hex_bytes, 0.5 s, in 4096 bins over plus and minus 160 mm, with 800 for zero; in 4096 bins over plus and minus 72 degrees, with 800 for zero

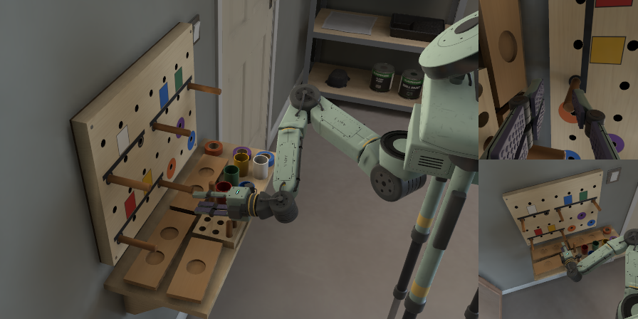R -91 970 1091, -93 21 31, -20 -98 6, 34. Base. Camera 1100, 1 60 80, 100 -2 0

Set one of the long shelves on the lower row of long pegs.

C556C696CC937FE7F5B7D800800800
